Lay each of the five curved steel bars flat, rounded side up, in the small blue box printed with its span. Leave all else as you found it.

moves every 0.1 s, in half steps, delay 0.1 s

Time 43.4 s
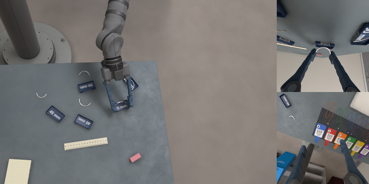C567 R392728346500600500422500437124e310676355 L532770337527562426594500535050e519711466

hold
hold
hold
L500500500500500500513
hold
hold
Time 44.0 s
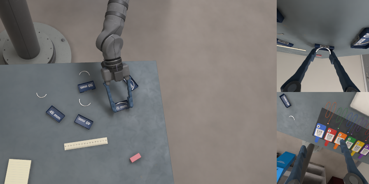C567 R392728346500600500422500437124e310676355 L532771337527561426594500535051e519711466

hold
L501498501504500502500
L501488501520500506500
L501474504538500514500
L501464504553500518500e481428427
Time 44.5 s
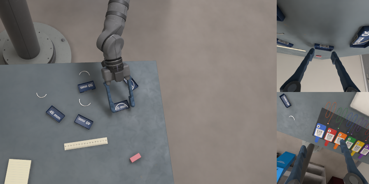C567 R392728346500600500422500437124e310676355 L532770337526568431594500535063e520707463

L498462507564500524500e453430404
L491466508566500526500
L487474507550502521500
hold
hold
